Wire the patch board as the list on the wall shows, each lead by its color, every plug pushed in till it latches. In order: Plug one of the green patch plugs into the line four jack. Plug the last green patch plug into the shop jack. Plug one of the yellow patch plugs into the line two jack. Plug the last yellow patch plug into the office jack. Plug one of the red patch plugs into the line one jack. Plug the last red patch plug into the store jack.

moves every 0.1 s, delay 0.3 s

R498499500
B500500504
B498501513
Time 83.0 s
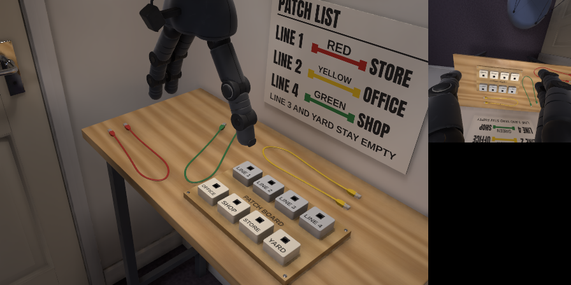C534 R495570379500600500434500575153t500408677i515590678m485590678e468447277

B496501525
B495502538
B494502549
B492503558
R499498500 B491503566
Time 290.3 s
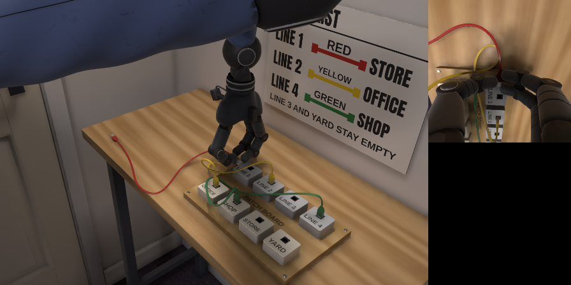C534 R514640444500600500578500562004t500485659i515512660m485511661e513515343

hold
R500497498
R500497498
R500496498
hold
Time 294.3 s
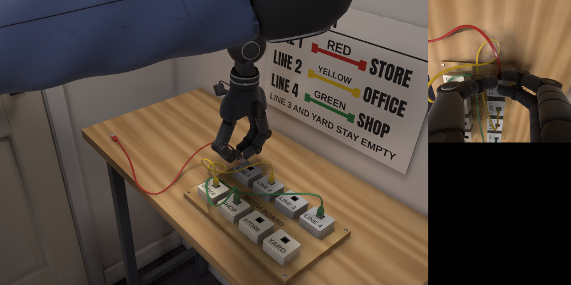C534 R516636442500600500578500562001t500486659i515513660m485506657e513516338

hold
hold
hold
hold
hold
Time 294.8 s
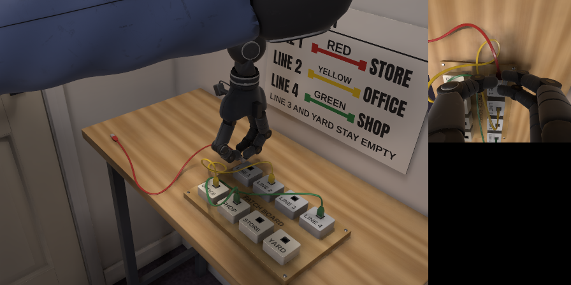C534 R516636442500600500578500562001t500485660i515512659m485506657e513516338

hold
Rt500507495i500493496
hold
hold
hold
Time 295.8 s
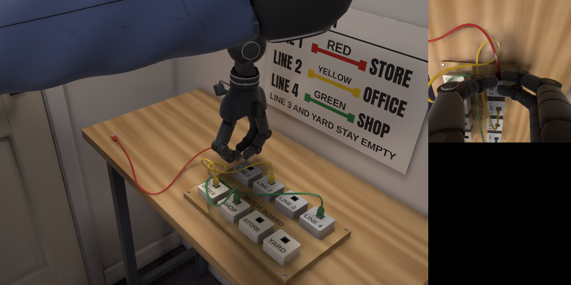C534 R516636442500600500578500562001t500485660i515512659m485506657e513516338

hold
hold
hold
hold
hold
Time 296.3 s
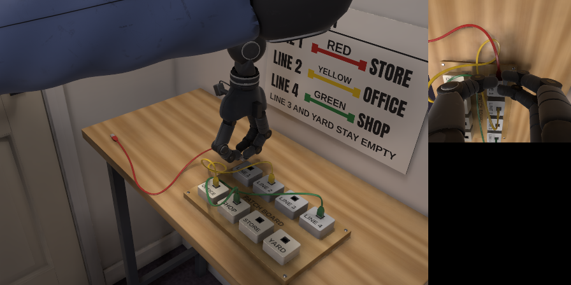C534 R516636442500600500578500562001t500486660i515512659m485506657e513516338

hold
hold
hold
hold
hold
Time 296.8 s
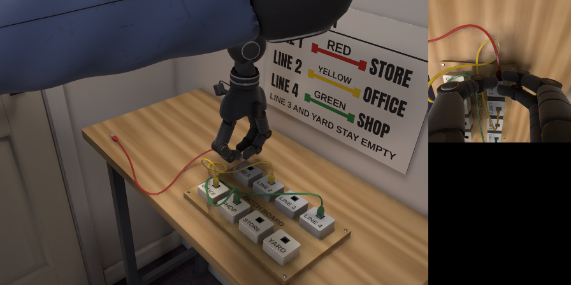C534 R516636442500600500578500562001t500486660i515512659m485506657e513516338

hold
hold
hold
hold
hold
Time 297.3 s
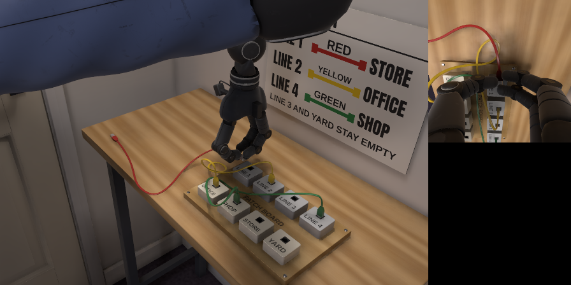C534 R516636442500600500578500562001t500486659i515513660m485506657e513516338

hold
hold
hold
hold
R498499501500501500500
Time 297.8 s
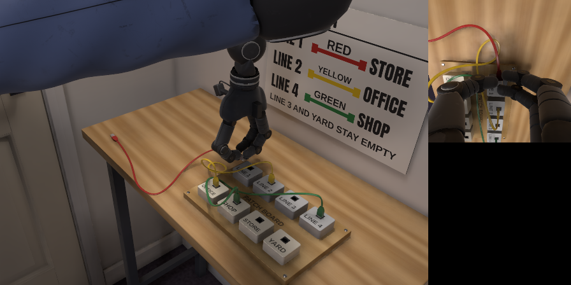C534 R516636442500600500578500562001t500486659i515513660m485506657e513516339

R497501502500502500500
R496501502501503500500
R495501502501504500500
R496501502500505500500
R496501502500505499500
R497502500500505499500
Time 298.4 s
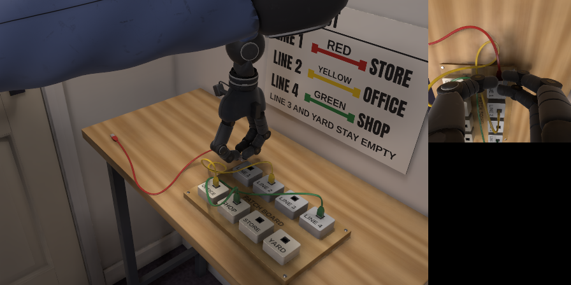C534 R515637443500600500580500559001t500486659i515513660m485506657e513516340

R498503499501504500500
R499503499501503500500
R499502499
hold
R498500500
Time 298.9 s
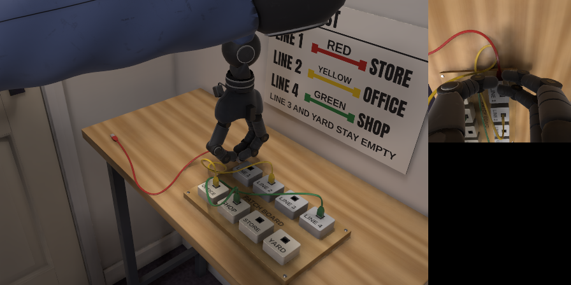C534 R514639444500600501585499552001t500486659i515513660m485506657e513516341

hold
R499500499
hold
R499500499
hold
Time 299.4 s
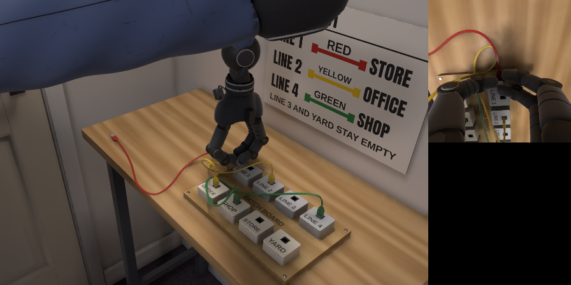C534 R514640444501600500586499552001t500486659i515513660m485506657e513517341

R499500499
R499498499
hold
hold
hold
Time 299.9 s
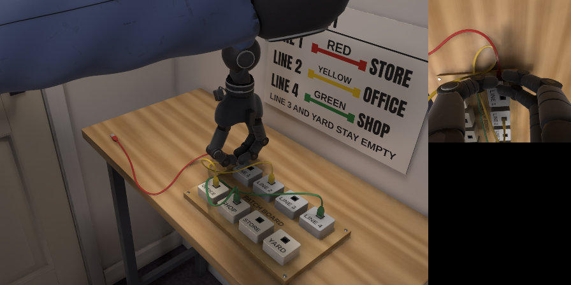C534 R514641444501600501586499552001t500486659i515513660m485506657e513517341

hold
hold
hold
hold
R499497499
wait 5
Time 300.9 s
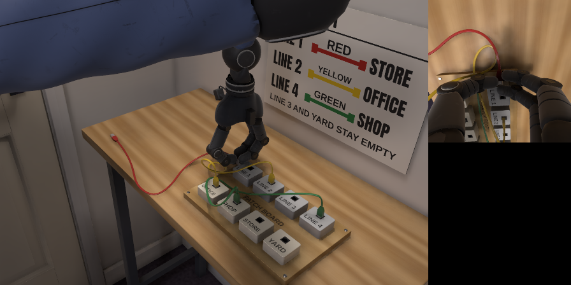C534 R515640444500600501586499552001t500486659i515513660m485506657e513517341

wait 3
R499498498
hold
hold
R500499498
hold
R499498499
